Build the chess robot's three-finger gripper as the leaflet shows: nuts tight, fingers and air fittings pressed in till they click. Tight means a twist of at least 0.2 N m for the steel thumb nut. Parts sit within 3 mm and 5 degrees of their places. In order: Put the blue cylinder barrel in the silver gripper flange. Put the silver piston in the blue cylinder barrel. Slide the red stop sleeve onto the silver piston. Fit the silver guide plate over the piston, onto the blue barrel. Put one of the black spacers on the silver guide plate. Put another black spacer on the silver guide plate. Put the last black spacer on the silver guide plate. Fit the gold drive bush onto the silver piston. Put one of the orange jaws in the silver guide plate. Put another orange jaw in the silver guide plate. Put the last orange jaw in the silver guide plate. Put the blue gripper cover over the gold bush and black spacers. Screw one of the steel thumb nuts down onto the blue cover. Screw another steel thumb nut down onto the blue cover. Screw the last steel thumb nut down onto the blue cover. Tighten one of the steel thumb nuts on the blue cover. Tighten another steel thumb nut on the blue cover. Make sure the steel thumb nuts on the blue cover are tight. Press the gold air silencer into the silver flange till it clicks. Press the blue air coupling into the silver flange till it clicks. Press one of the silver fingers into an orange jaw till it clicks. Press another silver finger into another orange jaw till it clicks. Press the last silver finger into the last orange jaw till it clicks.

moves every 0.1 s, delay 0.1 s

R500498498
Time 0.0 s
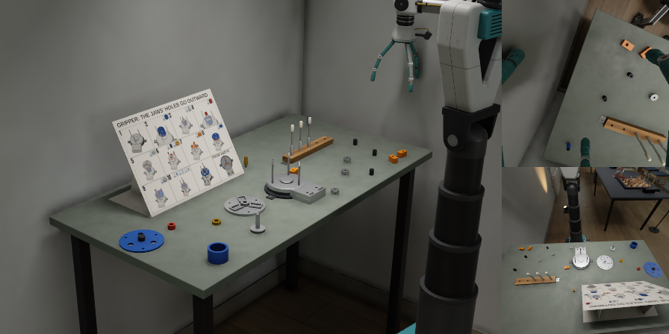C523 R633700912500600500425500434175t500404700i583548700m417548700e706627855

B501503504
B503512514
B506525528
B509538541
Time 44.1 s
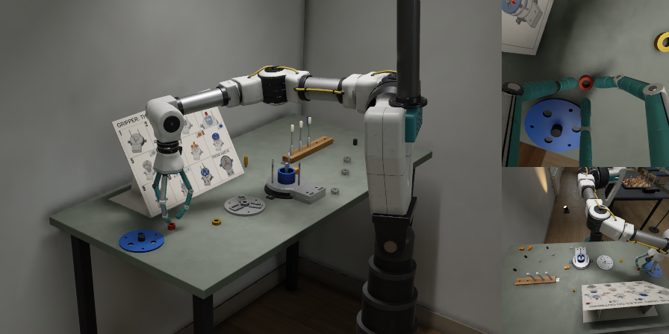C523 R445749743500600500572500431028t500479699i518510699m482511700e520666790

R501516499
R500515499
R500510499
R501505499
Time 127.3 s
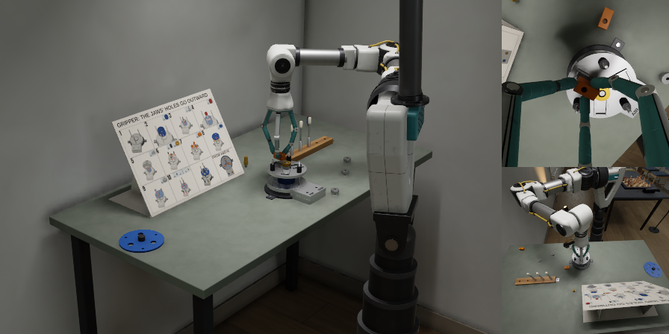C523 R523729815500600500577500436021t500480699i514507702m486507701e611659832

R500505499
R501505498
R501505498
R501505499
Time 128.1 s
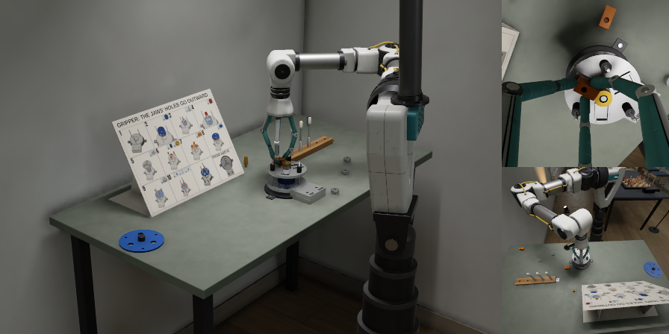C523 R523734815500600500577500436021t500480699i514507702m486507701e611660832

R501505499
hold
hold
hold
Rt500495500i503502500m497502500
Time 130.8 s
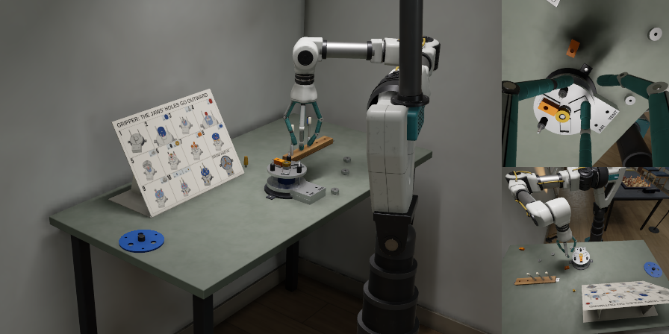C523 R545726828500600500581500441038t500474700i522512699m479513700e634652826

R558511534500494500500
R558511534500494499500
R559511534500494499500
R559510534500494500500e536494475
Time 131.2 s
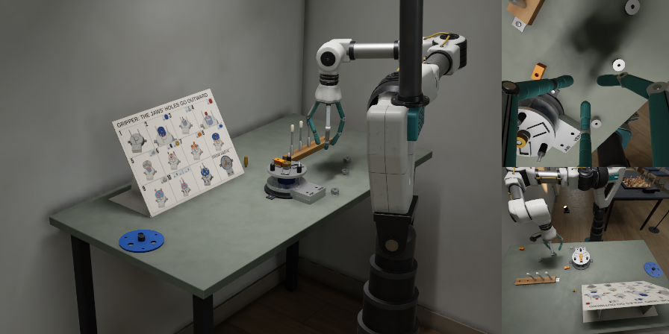C523 R565731839500600500585500447038t500474700i522512699m479513700e651648817

R559510534501494500500
R558511534501494500500
R558511534501494500500
R558511534500494500500
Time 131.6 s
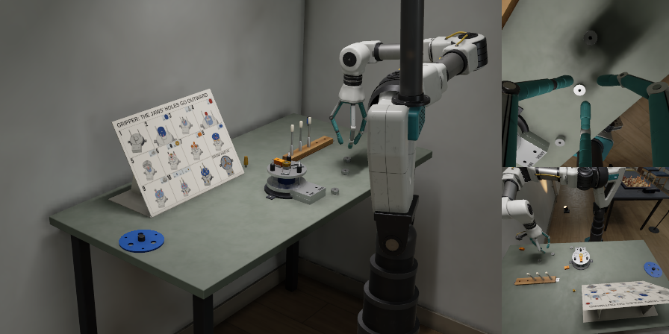C523 R585735851500600500588500453038t500474700i522512699m479513700e662645808

R559510534500494500500e516502485
R559511534501494500500e513505488
R558511534501494500500e510507491
R557511533501494500500e507507494
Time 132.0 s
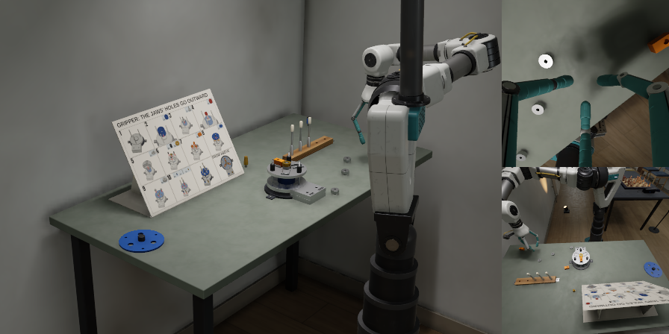C523 R605739863500600499592500460038t500474700i522512699m479513700e669645802

R557511532501495499500e504509497
R554511531501495499500
R544513526
R532513519501498500500
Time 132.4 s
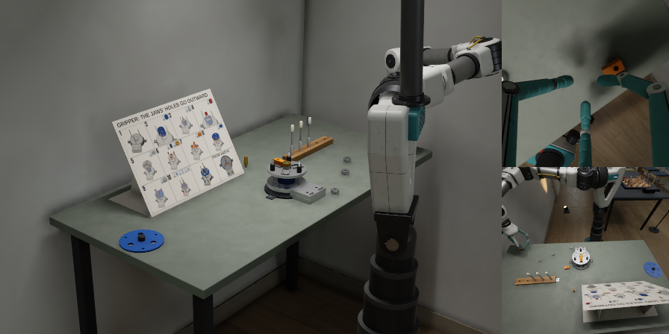C523 R625743874500600500594500466038t500474700i522512699m479513700e671647800

R518510510
hold
R501500500
hold
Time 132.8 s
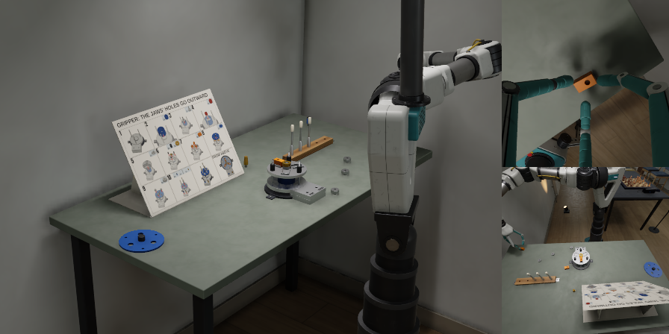C523 R634747879500600500595500468038t500474700i522512699m479513700e671649800

hold
hold
hold
R498499499
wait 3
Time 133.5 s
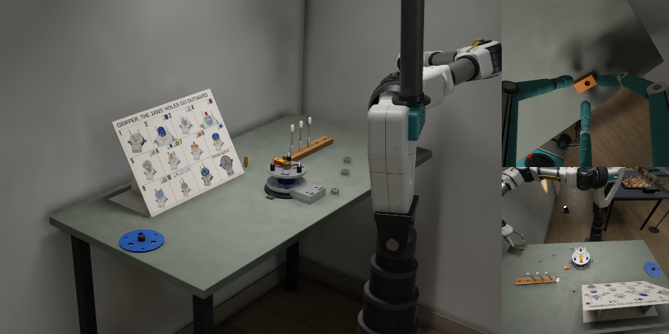C523 R633747879500600500595500467038t500474700i522512699m479513700e671649800

R499498498
hold
hold
R500505499t500499500i501501500m499500500
R500512499
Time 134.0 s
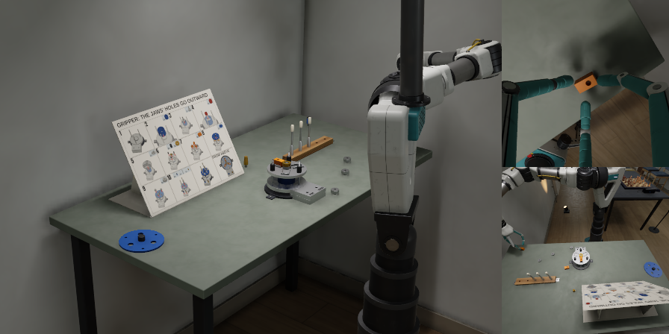C523 R633747879500600500595500467038t500474700i522513699m478513700e671649800

R500516499
R500515499
R500509499500500500500
hold
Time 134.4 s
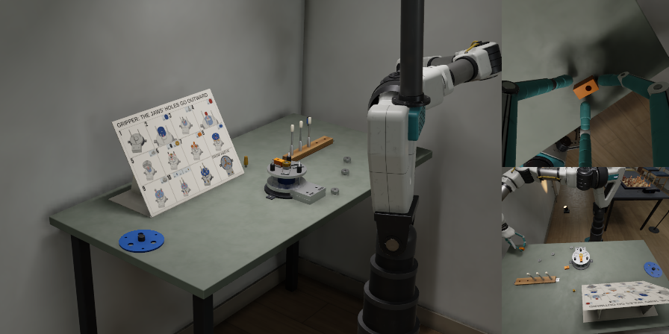C523 R633753879500600500595500468040t500473700i523513699m478513700e670650801

hold
hold
Rt500504501i496497500m503498501
Rt500502501
Rt500502501i496498500
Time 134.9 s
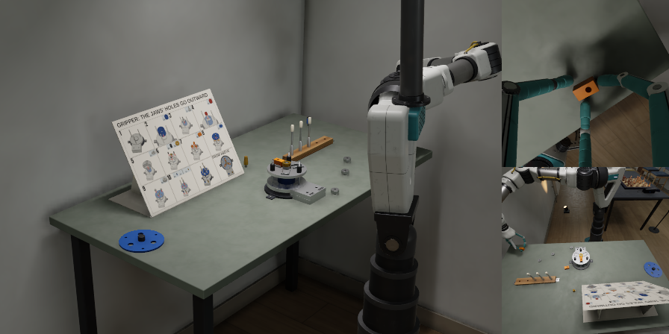C523 R633753879500600500595500468036t500476701i521512699m479512700e670650802

Rt500504501i497499500m503498501
Rm504498500
Rt500505500m504498500
Rt500506499m505497500
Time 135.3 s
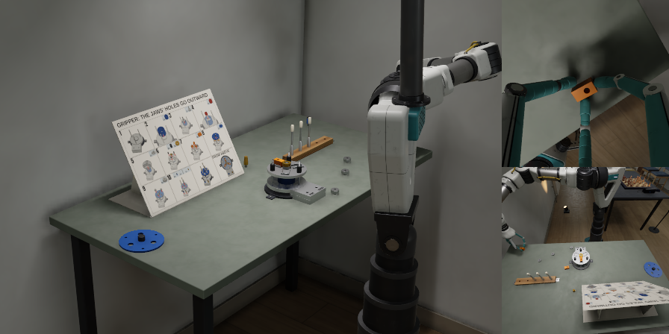C523 R633753879500600500595500468027t500480702i517510699m483510701e670650802

Rt500506499m505497500
Rt500506499m505497499
Rt500506499m506496498
Rt500507499
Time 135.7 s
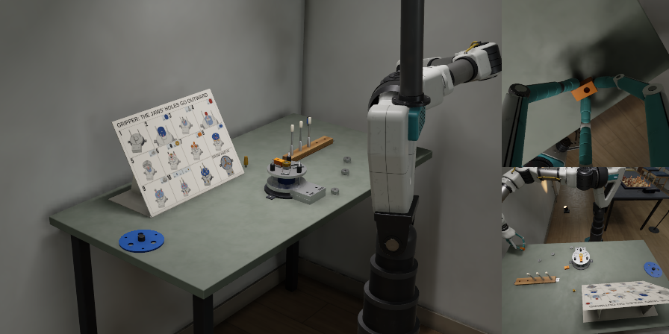C523 R633753879500600500595500468022t500485701i518510700m486509701e670650802

Rt500507498i499499500
Rt500508498i499498500
Rt500508497i498497499
R497495497t500508497i497496499
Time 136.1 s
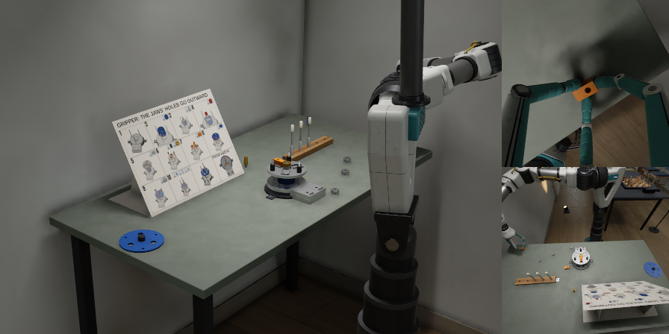C523 R633753879500600500595500468021t500487701i518511700m487510701e670650802

R493488494e500502500
R483482486500501500500
R470481477500502500500
R458483469500504500500
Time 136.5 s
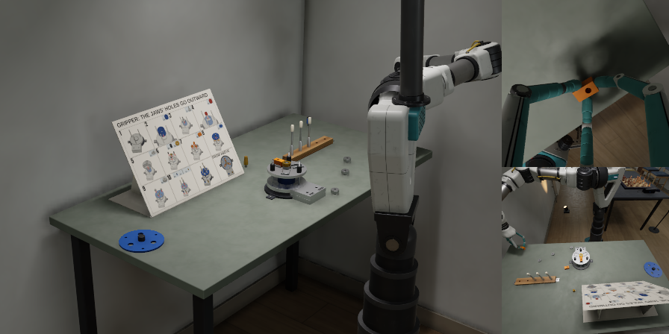C523 R630750877500600500594500467020t500487700i518510700m487511701e671650801

R450485464499505500500e496495504
R448485462499505500500
R447485461499506500500
R447485460500506500500
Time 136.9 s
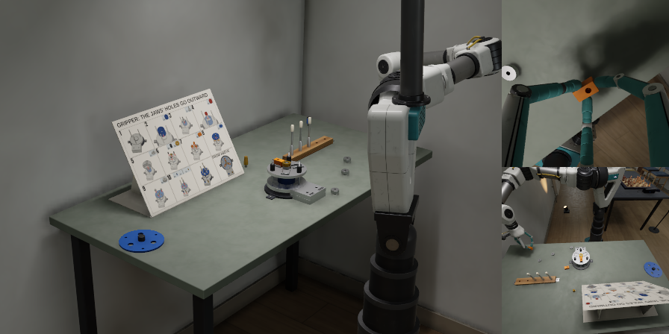C523 R613745866500600500592500462020t500487700i518510700m487511701e671646800

R446486460500506500500e488499512
R447486460500506500500e487502513
R447485461499506501500e483504516
R447485461499507500500e480503519
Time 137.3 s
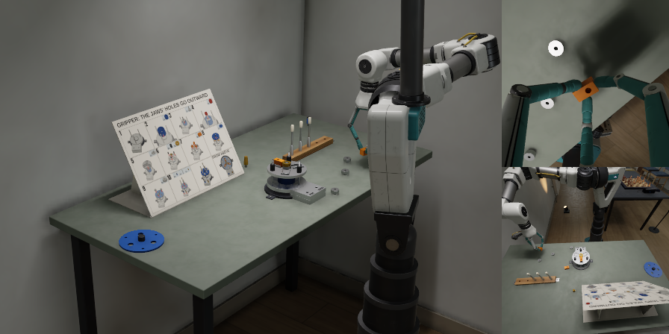C523 R595740853500600501589500455020t500487700i518510700m487511701e668645803

R447485461499507500500e477504521
R447486460500507500500e472505523
R447486461500506500500e470508524
R447486461499506500500
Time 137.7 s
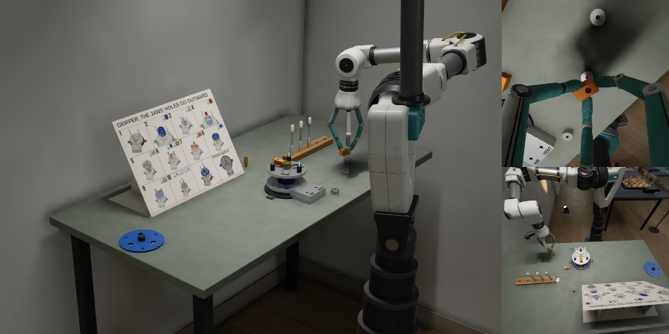C523 R576736840500600500585500448020t500487700i518510700m487511701e661646810

R447485461499506501500
R447486460499506501500
R447486460500506500500
R448486461500506500500
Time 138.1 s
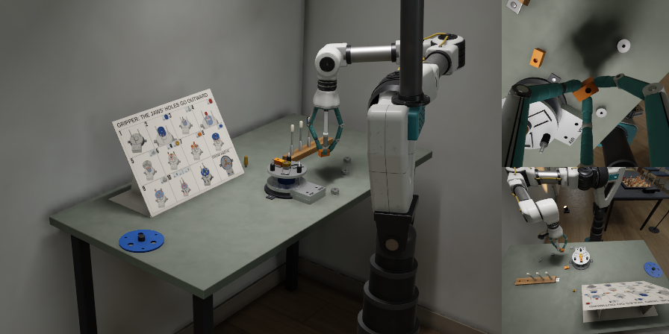C523 R558731827500600500581500442020t500487700i518510700m487511701e648649819

R450486462500505500500
R457490467500504501500
R467497474
R479502483500502500500
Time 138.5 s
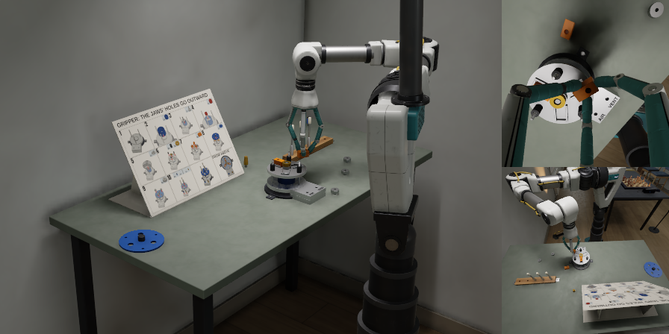C523 R541727815500600500578500437020t500487700i518510700m487511701e631653827

R490502490
hold
R500499498
hold
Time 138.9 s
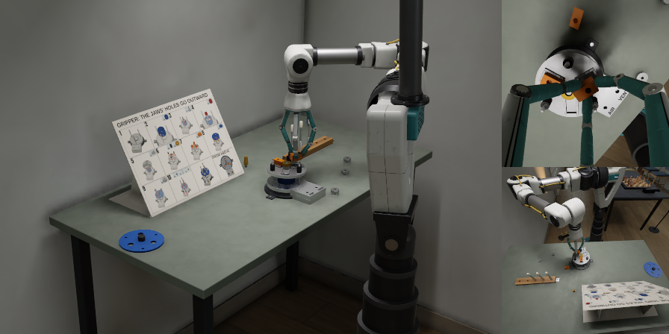C523 R537728813500600500577500436020t500487700i518510700m487511701e624655829

hold
hold
hold
R502499499
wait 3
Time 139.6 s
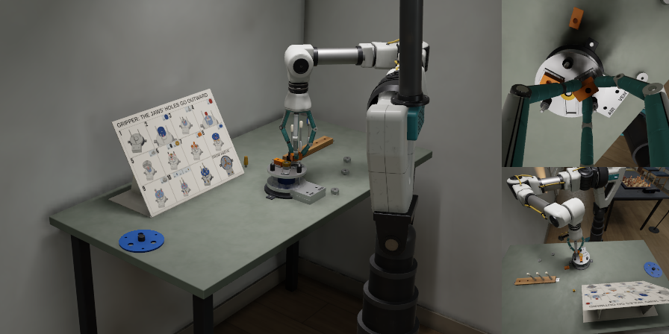C523 R537729813500600500577500436020t500487700i518510700m487511701e624655829

hold
R501499499500501500500
R502500499500504500500
R502501499500505500500
R502503499
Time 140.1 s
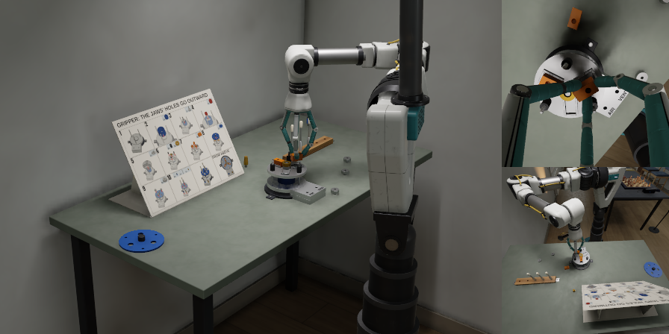C523 R537729813500600500576500435020t500487700i518510700m487511701e624655829

R501504499
R501505499
R500505499
R500504499
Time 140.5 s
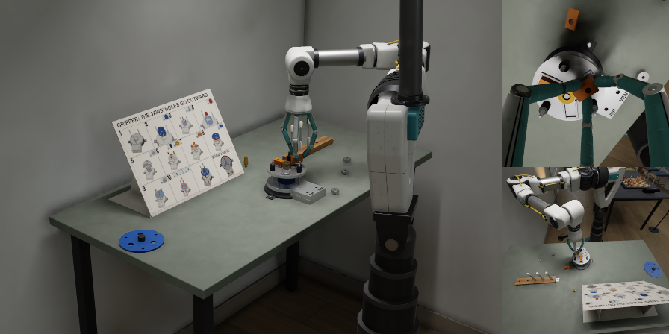C523 R538731813500600500574500433020t500487700i518510700m487511701e625655829

R500504499
R500504498
R501505498
R501505498
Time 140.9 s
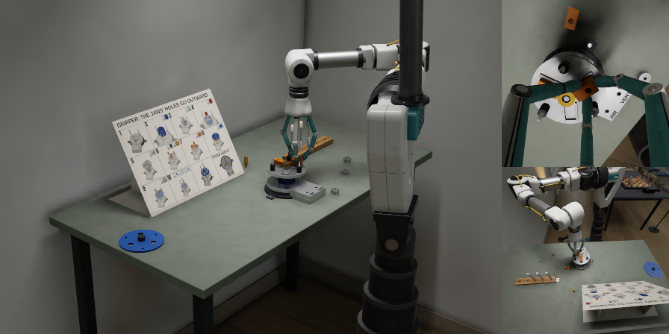C523 R537733813500600500574500433020t500487700i518510700m487511701e625655829

R501505499
R500505499
R500505499
hold
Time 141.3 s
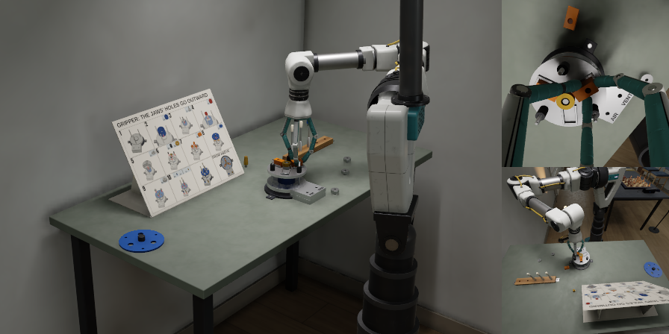C523 R537735813500600500574500433020t500487700i518510700m487511701e625656829

hold
hold
Rt500497499i504503500m497502500
Ri504502500m497502499
hold
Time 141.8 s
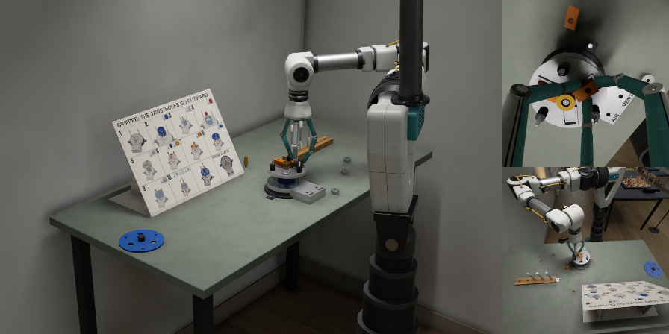C523 R537735813500600500574500433022t500487700i519510700m487511701e624656829

Rt500497499i502501500m496502500
Rt500496500i501501500m495501500
Rt500495501m495500500
Rt500494501i500501500m496500499
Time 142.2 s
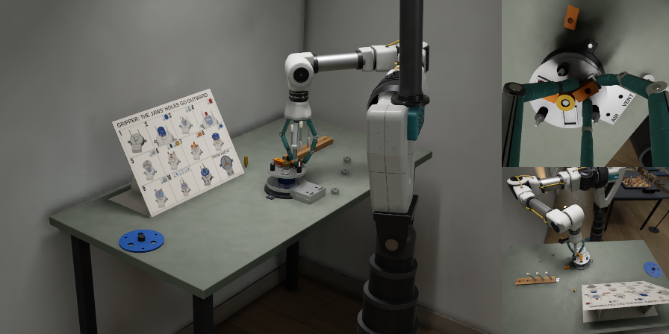C523 R537735813500600500574500433031t500482699i523512700m482513701e624656829

Rt500495500m497500499
Rt500496500
Rt500497500
hold
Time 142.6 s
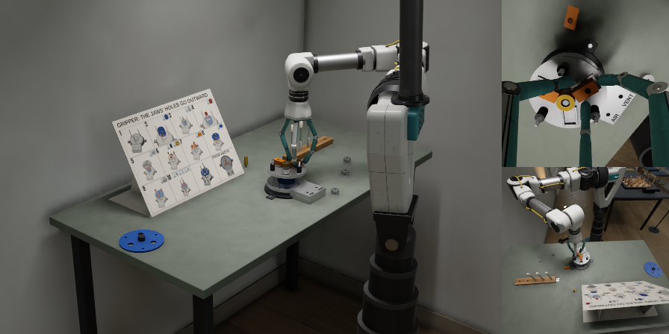C523 R537735813500600500574500433038t500475700i523513700m478513700e624656829

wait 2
R501498498t500501500i499500500m501500500
R501495498
R501489499
R501481501501499501500
R500471509501493501500
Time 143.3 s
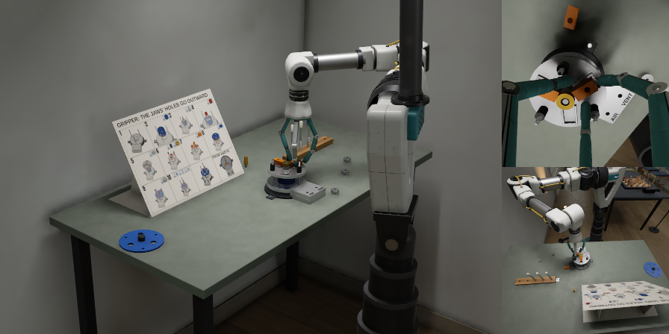C523 R538734813500600500574500433038t500475700i522513700m478513700e625656829

R500467519500485500500
R499478531500473500500
R498496540500464499500
R499516544500459500500
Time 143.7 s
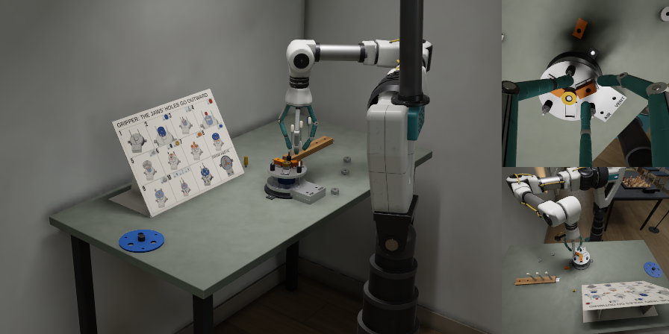C523 R537725818500600500583500445038t500475700i522513700m478513700e626654829

R499530543500460500500
R499540536501468500500
R500545526501477500500
R500542515501487501500
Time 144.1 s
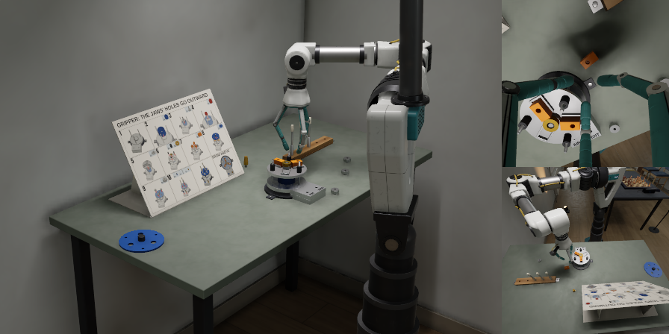C523 R537734833500600499599499487038t500475700i522513700m478513700e626655829

R501535507501493501500
R501521503
hold
hold
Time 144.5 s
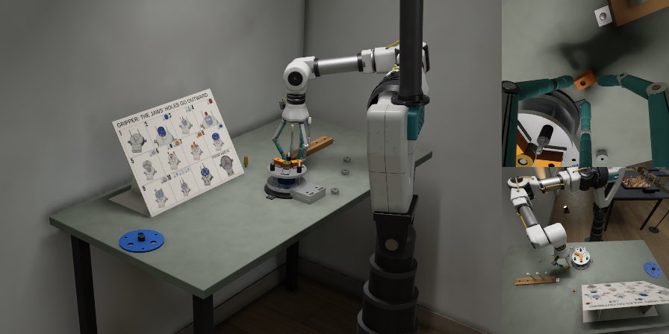C523 R537747838500600500600500500038t500475700i522513700m478513700e624657829

R500498498
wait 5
R500498498
hold
hold
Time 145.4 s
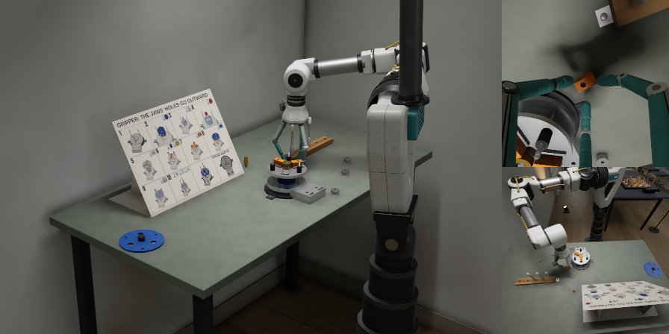C523 R537747838500600500600500500038t500475700i522513700m478513700e624657829

R500505499t500499500i501500500m499500500
R500512499500501500500
R501517499
R500515499
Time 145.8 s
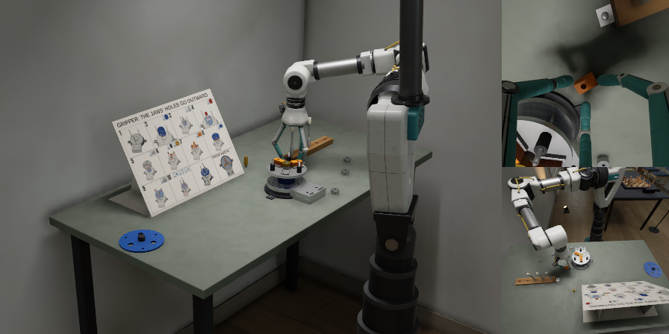C523 R537750838500600500600500499039t500474700i523513700m478513700e624657829

R501510499
hold
hold
hold
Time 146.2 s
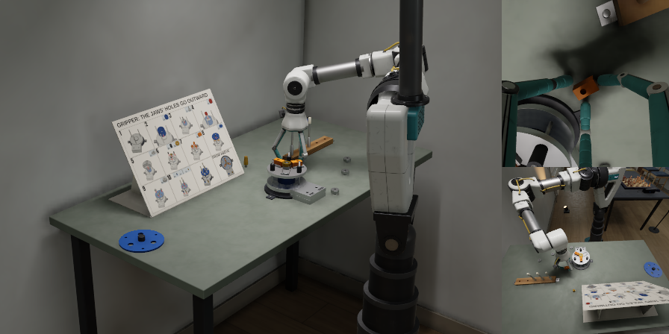C523 R537753838500600500600500499039t500474700i523513700m477513700e623658829

hold
Rt500502501i495497500m503498501
R500498498
Rt500502501
Rt500503501m503498501
Rt500503501m503498501
